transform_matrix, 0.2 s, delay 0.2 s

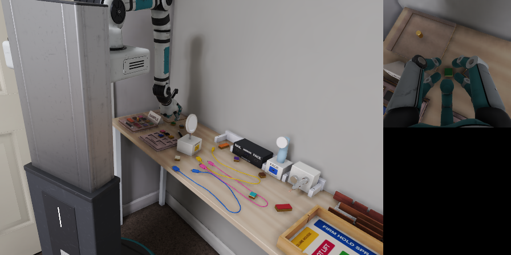R 634 55 55, 61 5 -79, -63 -57 -53, 36, tips 0 -33 149, 29 -10 147, 14 20 147, 12 -17 93, -21 -7 147. Base. Camera -567 -613 625, 83 38 -42, 45 -89 9
matrix: 0.473 -0.631 0.615 0.634 -0.823 -0.566 0.051 0.055 0.316 -0.530 -0.787 0.055; gripper: 0.036; thumb: 0.000 -0.033 0.149; index: 0.029 -0.010 0.147; middle: 0.014 0.020 0.147; ring: 0.012 -0.017 0.093; little: -0.021 -0.007 0.147
base: 0.000 0.000 0.000

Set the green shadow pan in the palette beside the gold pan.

matrix: 0.473 -0.631 0.615 0.637 -0.823 -0.566 0.051 0.055 0.316 -0.530 -0.787 0.040; gripper: 0.035; thumb: 0.000 -0.031 0.147; ring: 0.012 -0.017 0.094
